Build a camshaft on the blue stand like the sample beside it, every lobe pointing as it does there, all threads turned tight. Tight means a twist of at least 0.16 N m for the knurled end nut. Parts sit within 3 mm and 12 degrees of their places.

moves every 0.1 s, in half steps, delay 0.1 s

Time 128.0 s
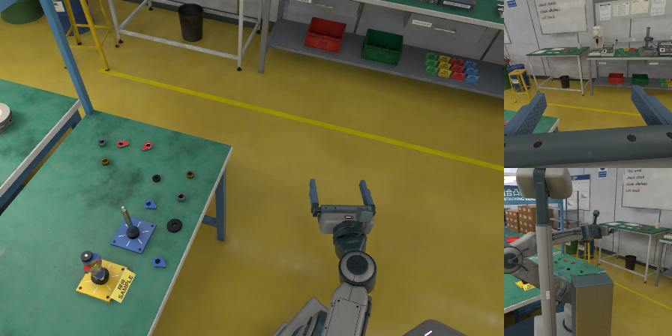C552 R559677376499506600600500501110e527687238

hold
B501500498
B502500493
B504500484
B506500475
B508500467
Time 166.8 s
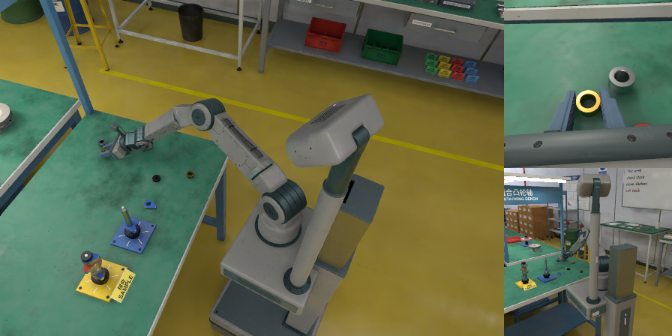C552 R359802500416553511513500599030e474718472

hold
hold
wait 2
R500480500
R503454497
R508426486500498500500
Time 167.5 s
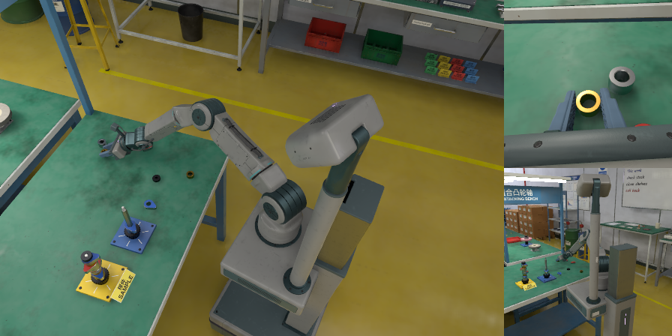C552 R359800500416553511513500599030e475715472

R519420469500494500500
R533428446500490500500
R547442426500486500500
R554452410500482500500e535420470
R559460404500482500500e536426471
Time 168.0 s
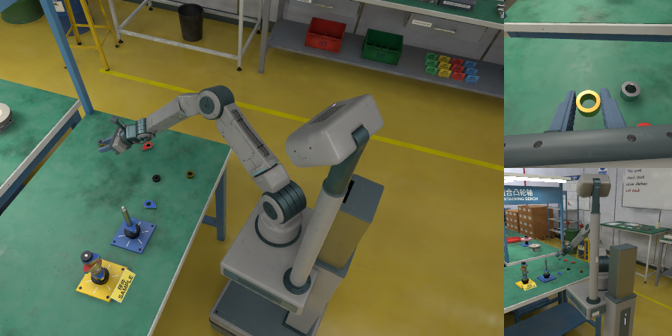C552 R367783487415553505506500600030e484695466

R561464403499482501500
R561464400499482501500
R561464400500480500500
R561464400500480500500
R561464403499482499500
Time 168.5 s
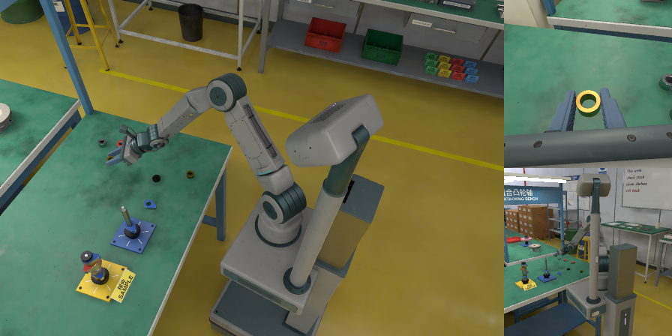C552 R382773462415553491490500599030e493678457

R561464403499482499500
R561464403500482500500e545452460
R561462400500480500500
R561464400500480500500
R561462403499482501500
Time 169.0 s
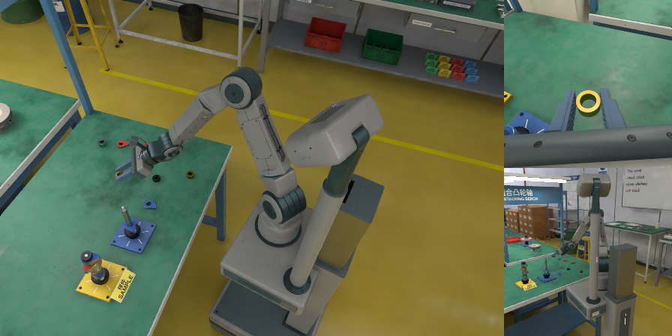C552 R398764438418553478474500597030e504666445

R559464404499482501500
R558466409500482500500
R550470420500484500500
R542474434499488499500
R532480450499490499500
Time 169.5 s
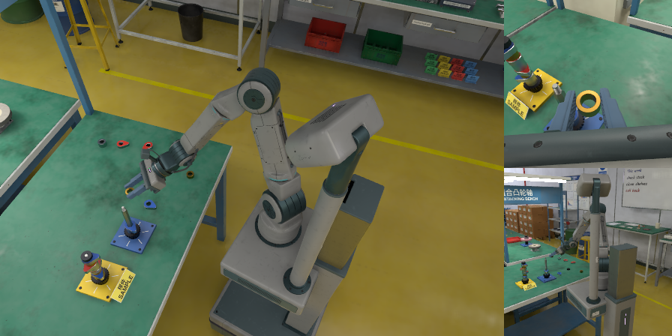C552 R412756415422553467461499592030e515657430

R524486464500492500500
R511492480
R504498493
hold
hold
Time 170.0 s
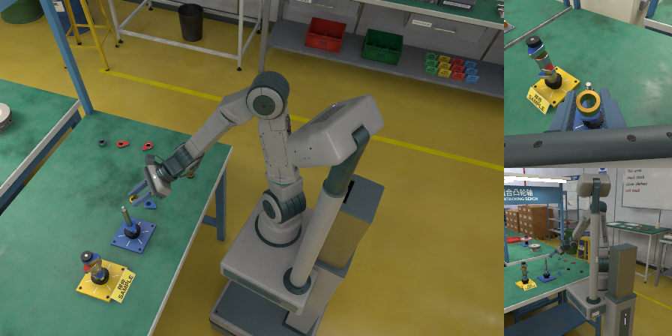C552 R417754408424553463457500590030e517655426

R479500490
R457500481
R452508478
R462516482
R479528490
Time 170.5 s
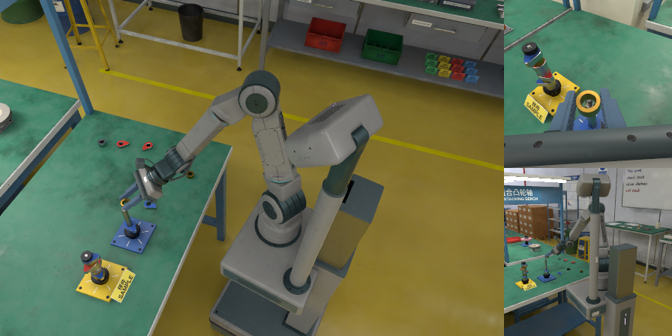C552 R408755405424553463457500590030e510658430

R490538496
R500546500e464522526
R503550500
R501564501
R500578500
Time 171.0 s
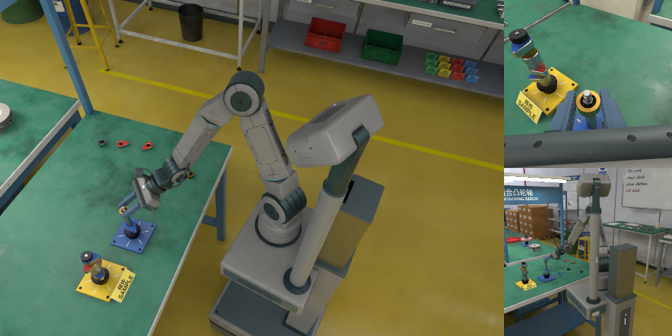C552 R407768404423553463457500590030e500664436

R501578499
R503566500
R503548500
R503532500
R503516500
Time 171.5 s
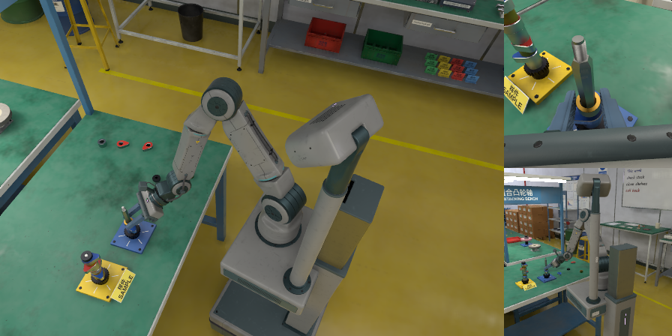C552 R407782404423553463457500590030e488672440

hold
hold
R503498500500500500533
R506496503500500497500
R521492510501500496500
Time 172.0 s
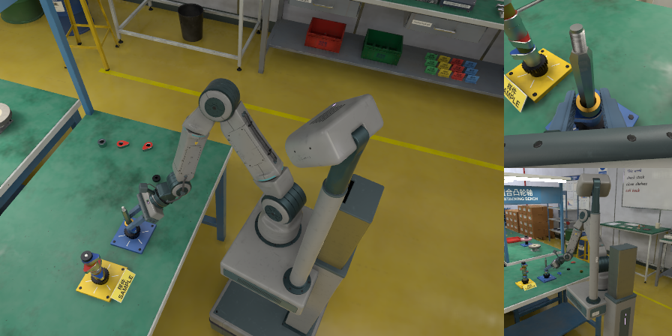C552 R407783404423553463457500590044e486673440

R540486519503500494500
R557482530506500491500e558466503
R563478542504502490500e568464502
R549482553503504491500e559472505
R525490563503508494500
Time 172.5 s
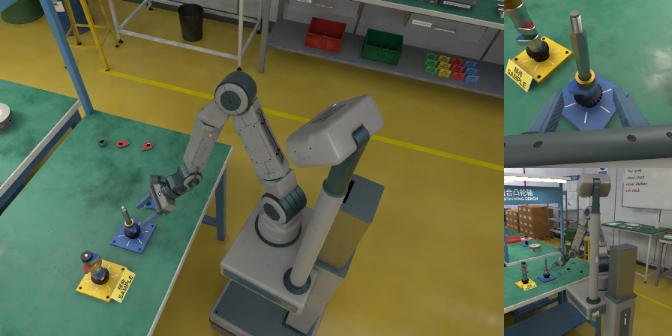C552 R420779413427559466458500591063e500666440

R494502578501512496500
R472510590500518500500
R458514598499520501500
R452516601500522503500
R452516604500522503500
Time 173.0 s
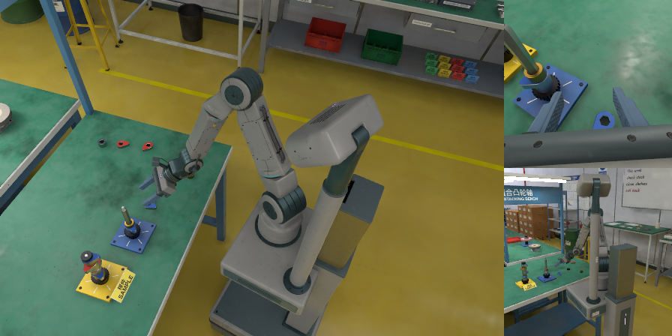C552 R415781433424560476470500595063e501668446

R452516604500522503500e487534545
R453514605499522504500e487536545
R453514605499522504500e484536540
R452516604500522503500e481536534
R453516602500522503500
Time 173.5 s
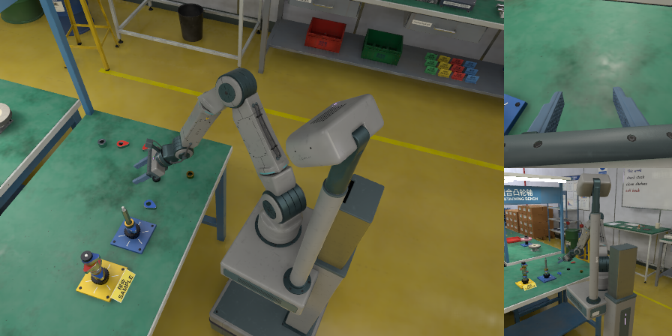C552 R401785463418557492491500600063e496678459

R455516604500522503500
R455514604501522504500
R453514602501522504500
R453516602500522503500
R455514601500522503500
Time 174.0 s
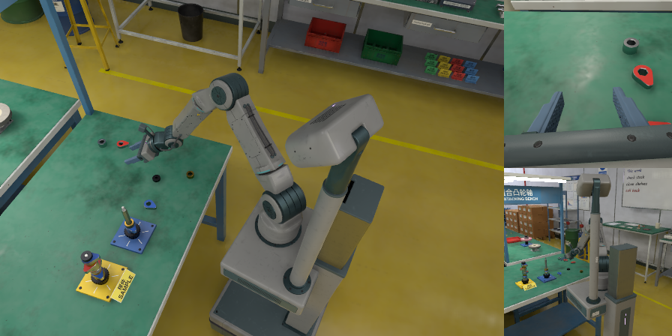C552 R389789489417555508510501600063e490689467

R457514595503520503500
R463512581503518503500e479542519
R470510568501514501500e485538519
R480506553500512503500e487528510
R485504538501508501500
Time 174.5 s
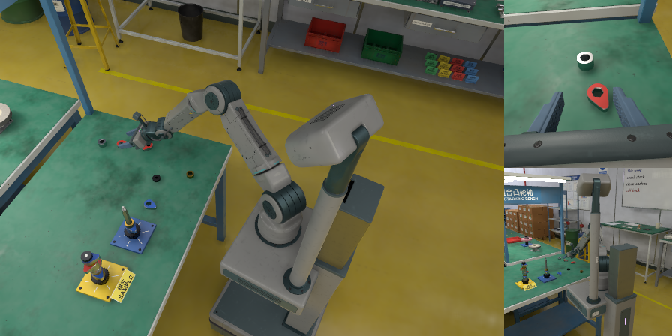C552 R381792509418553520523500597063e486698471

R490502519500504500500
R496498507500502500500
hold
hold
hold
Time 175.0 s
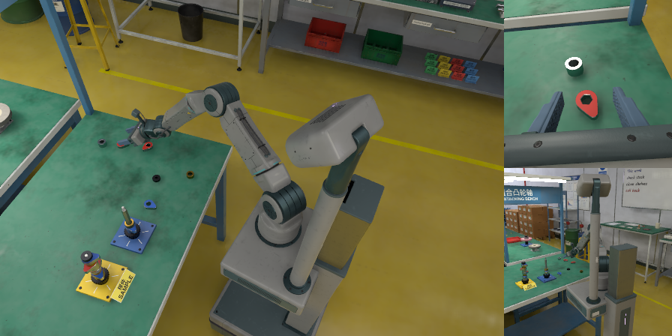C552 R379792512418553522526500597063e485701472

hold
R489514500
R477530500
R473540502500498500500
R476538502
R483530503
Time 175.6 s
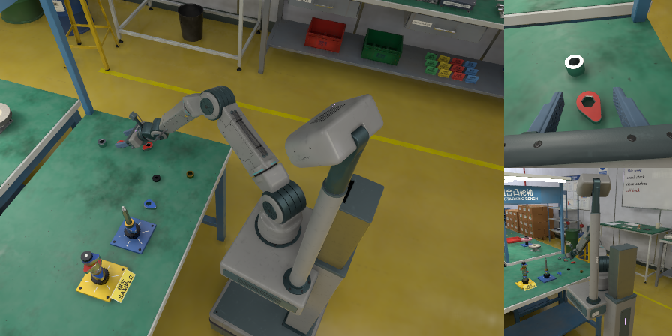C552 R375797512418553522526500597063e482706473

R489524500
R496512501
R500508500500500500460
R499502501500500500460
R500502500500500500460
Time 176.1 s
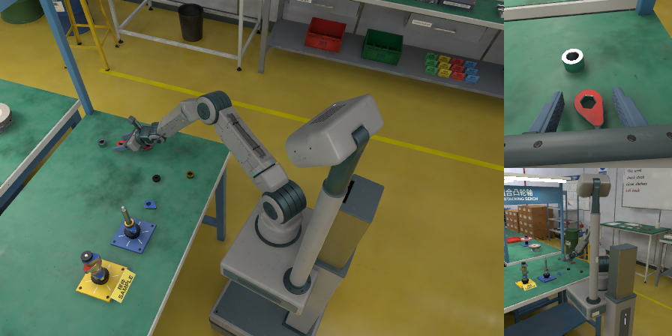C552 R373802513418553521525500597037e479712473

R500502500500500500490
R500502500500500500490
R500502500500500500490
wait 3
R500480500
R501456496
R505428486500496500500
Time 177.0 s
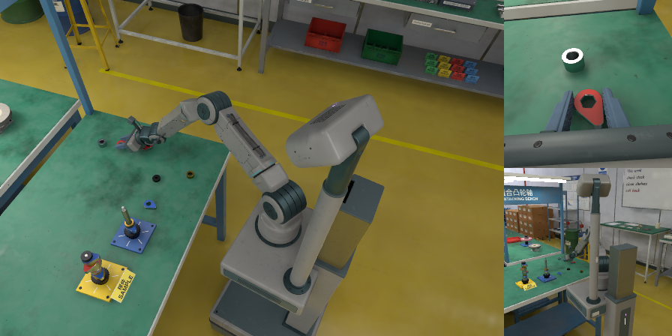C552 R373802513418553521525500597036e479711473

R512420467500488500500
R520424442500480500500
R531440419499472501500e571456522
R537452399499466501500e575468529
R540458393499464501500e578480534
